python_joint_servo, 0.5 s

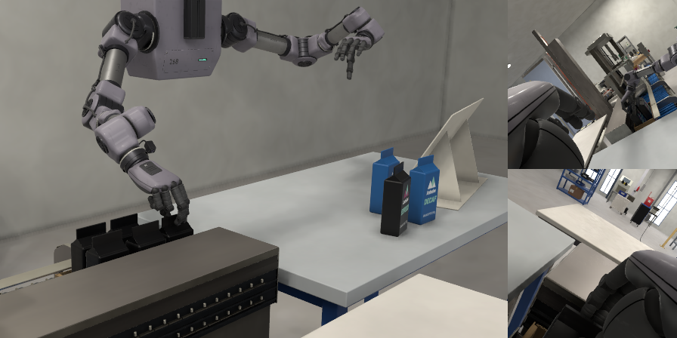R joints 36 37 60 57 -58 -24, 643 -545 889, 21 16 -97, 98 5 22, 19, tips 15 30 124, 22 64 125, 5 63 125, -11 40 65, -27 38 59. L joints 23 73 106 138 -72 -53, 451 331 1154, 15 -55 -82, -21 80 -57, 96, tips 15 12 123, 26 -106 124, 5 -106 125, -16 -106 122, -40 -102 103. Torso joints 426. Base. Camera 1717 -1472 1354, -65 72 -24, 73 68 3
right.servo_j([0.632, 0.653, 1.052, 0.987, -1.013, -0.419])
right.gripper.move(0.019)
right.move_thumb(0.015, 0.030, 0.124)
right.move_index(0.022, 0.064, 0.125)
right.move_middle(0.005, 0.063, 0.125)
right.move_ring(-0.011, 0.040, 0.065)
right.move_little(-0.027, 0.038, 0.059)
left.servo_j([0.404, 1.271, 1.843, 2.407, -1.263, -0.927])
left.gripper.move(0.096)
left.move_thumb(0.015, 0.012, 0.123)
left.move_index(0.026, -0.106, 0.124)
left.move_middle(0.005, -0.106, 0.125)
left.move_ring(-0.016, -0.106, 0.122)
left.move_little(-0.040, -0.102, 0.103)
torso.move(0.426)
base.move(0.000, 0.000, 0.000)

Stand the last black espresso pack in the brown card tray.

right.servo_j([0.654, 0.693, 1.166, 0.966, -1.111, -0.314])
right.gripper.move(0.032)
right.move_thumb(0.015, 0.023, 0.124)
right.move_index(0.023, 0.071, 0.125)
right.move_middle(0.005, 0.070, 0.125)
right.move_ring(-0.011, 0.040, 0.066)
right.move_little(-0.027, 0.038, 0.060)
left.servo_j([0.405, 1.270, 1.842, 2.406, -1.264, -0.927])
left.move_thumb(0.016, 0.012, 0.123)
left.move_index(0.026, -0.105, 0.125)
left.move_ring(-0.016, -0.107, 0.122)
